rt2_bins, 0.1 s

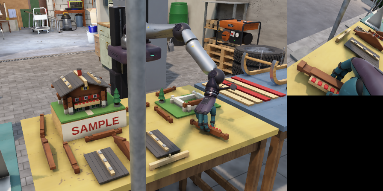R 779 22 33, 22 6 -97, 23 -97 0, 26, tips 16 26 124, 24 67 125, 6 67 126, -10 40 59, -21 40 53. Base. Camera 1541 -727 616, -81 44 -38, 48 88 0

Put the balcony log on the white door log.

0 117 132 135 128 128 138 226 128 128 128 128 128 128 128 128 128 128 128 127 128 129 127 128 128 128
